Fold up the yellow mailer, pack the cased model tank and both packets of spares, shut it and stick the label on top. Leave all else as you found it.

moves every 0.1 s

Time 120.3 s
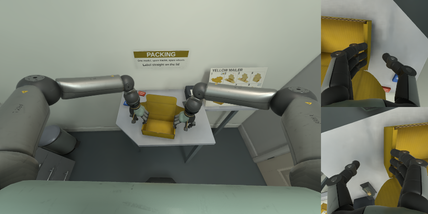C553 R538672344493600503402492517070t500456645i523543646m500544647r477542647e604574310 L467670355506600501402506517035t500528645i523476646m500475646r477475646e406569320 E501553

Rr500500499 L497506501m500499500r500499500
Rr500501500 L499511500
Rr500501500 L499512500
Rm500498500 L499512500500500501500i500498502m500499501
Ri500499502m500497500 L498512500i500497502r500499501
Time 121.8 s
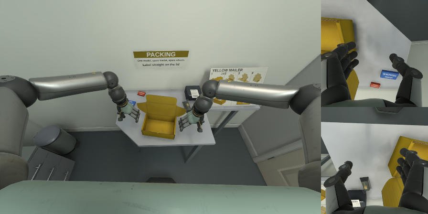C553 R551665340496600503402497480109t500436645i523565647m500563647r477563647e612567306 L447665356507600502402506518077t500547645i523450647m500452647r477453647e393564313 E501553

R529499532501459498500t500487500i500509500m500510500r500511500 L439496503501500500500t500513500i500493500m500492500r500490500
R524501548501458499500i500508500m500508500r500509500 L437497505502499499500t500513500i500491500m500490500r500489500e469491475
R521501554501457498500m500506500 L437497505t500513500i500490500m500489500r500489500
R517499555502457498500t500497500i500501500 L438496503501500500500i500492500r500492500
R514499554502457499500e463490523 L440495502502500500500
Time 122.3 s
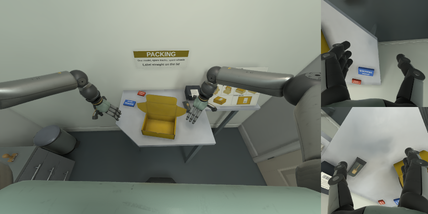C553 R563665366497600501445499416126t500425645i523574647m500574647r477574647e606561310 L414663358508600504402507517107t500563645i523438647m500438647r477438647e377560298 E501553

R504500554502458499500 L448496501
R493501553502459498500 L458497501501500500500
R488504544502466498500 L476498501
R488507534501474499500 L492499500
R492510528501478499500e435523508
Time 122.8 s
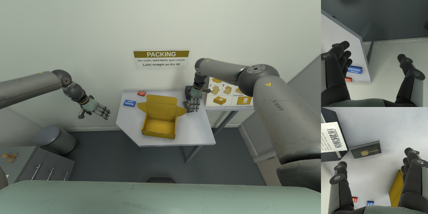C553 R560667391499600500505500400126t500424645i523574647m500574647r477574647e577563322 L399662359509599506402508517110t500565645i523437647m500437647r477437647e372559292 E501553

R494516522501484500500e436534501
R495521514502492500500e448545492
R495515505502496500500e468536491
R498505500
R502500498
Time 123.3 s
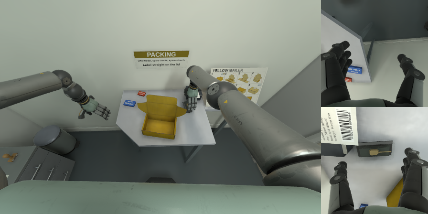C553 R557674397499600501518501402126t500424645i523574647m500574647r477574647e555578320 L400662359508599506402507517110t500565645i523437647m500437647r477437647e372559292 E501553

hold
hold
hold
L501499498
L502498498
hold
